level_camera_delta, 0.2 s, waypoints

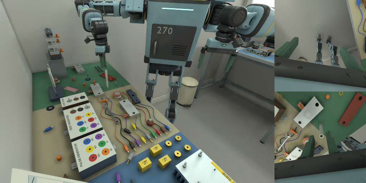R -191 359 803, 0 100 0, 1 0 100, 30. L 360 262 601, 0 100 0, -99 0 15, 110. Base. Camera 529, 2 56 83, 100 -4 0

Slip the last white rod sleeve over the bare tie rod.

R512504501500497500500 L500500500 B500500500
